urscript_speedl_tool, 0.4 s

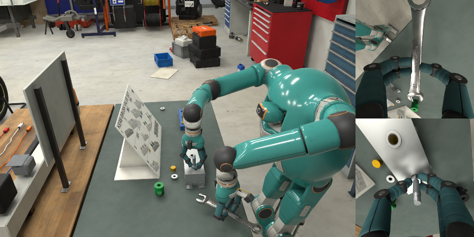R 37 750 950, 0 100 -3, 93 -1 -37, 10, tips 0 -13 145, 12 14 146, -12 13 146. L 136 727 673, 9 99 11, -65 14 -74, 12, tips 0 17 130, 12 -12 131, -12 -12 131. Base. Camera 830, -2 49 87, 100 4 0

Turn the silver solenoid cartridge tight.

speedl(in_tool([0.003, 0.001, 0.000, 0.04, -0.02, 2.01]), a=5) # right
rq_move(255) # right
set_thumb([0.000, 0.000, 0.000]) # right
set_index([0.000, 0.000, 0.000]) # right
set_middle([0.000, 0.000, 0.000]) # right
speedl(in_tool([0.000, 0.000, 0.000, 0.00, 0.00, 0.00]), a=5) # left
rq_move(255) # left
set_thumb([0.000, 0.000, 0.000]) # left
set_index([0.000, 0.000, 0.000]) # left
set_middle([0.000, 0.000, 0.000]) # left
set_base([0.000, 0.000, 0.000])
